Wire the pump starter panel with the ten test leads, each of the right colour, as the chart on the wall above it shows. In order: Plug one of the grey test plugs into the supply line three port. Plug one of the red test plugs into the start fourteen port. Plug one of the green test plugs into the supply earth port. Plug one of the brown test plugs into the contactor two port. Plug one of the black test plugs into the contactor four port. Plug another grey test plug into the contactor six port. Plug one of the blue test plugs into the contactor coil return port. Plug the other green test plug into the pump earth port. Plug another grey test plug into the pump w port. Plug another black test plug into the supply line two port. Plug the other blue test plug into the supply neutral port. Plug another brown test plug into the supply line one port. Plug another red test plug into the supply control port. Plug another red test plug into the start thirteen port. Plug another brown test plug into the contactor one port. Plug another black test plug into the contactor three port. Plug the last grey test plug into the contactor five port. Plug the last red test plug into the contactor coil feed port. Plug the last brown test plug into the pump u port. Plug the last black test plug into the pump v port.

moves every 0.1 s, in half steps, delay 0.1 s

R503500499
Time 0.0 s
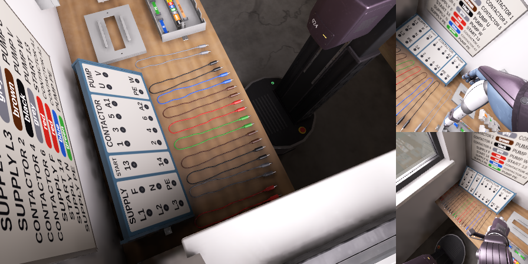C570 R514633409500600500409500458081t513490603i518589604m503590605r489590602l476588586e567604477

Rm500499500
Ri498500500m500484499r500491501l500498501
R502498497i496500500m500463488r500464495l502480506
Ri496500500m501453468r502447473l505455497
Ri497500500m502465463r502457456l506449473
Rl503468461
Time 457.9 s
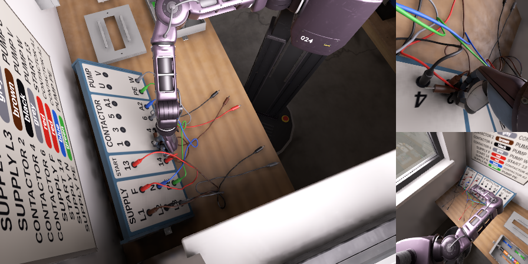C570 R479719313434571474575558468000t514535591i515550592m505536562r492534556l483533550e493639386

Rt500503499
Rt501503498i501497499r499500499
Rt501505496i501494497m500500498r499500498l500500498
Rt501507495i501492496m500500497r500500497
hold
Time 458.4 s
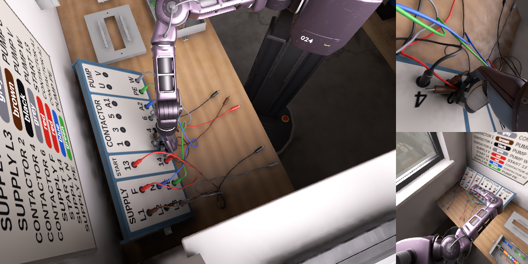C570 R479719313434571474575558468000t514537591i515550592m505536562r492534555l482533550e493639386

Rt501507496m500500497r500500498l501500498
Rr500500498
Rm500500497r500500498l501500498
Rr500500498l500500498
Rm500500497r500500498l500500498
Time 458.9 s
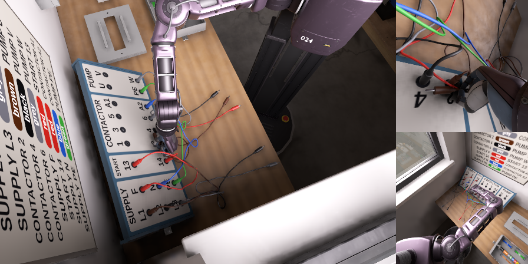C570 R479719313434571474575558468000t515537590i515549591m506537556r492533551l483533546e493639386

R502498501r500500498l500500498
R504496501m500500498r500501498
R508492503m500501498l500501499
R511486505l500501499
R514480507r499501499
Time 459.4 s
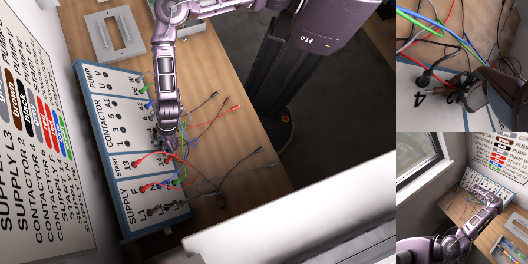C570 R479718313434571474575558468000t515537591i515549591m506537553r492534548l482533544e493639386

R517474507l500501499
R516476505
R511486502r500501499
hold
Rr500501499
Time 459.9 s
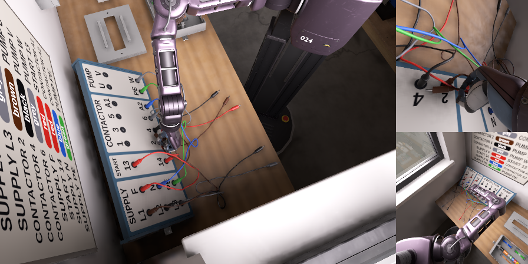C570 R482714315434571474575558468000t515537591i515549591m506538553r492535547l482535543e492637389

hold
hold
hold
R507490504
R513482506
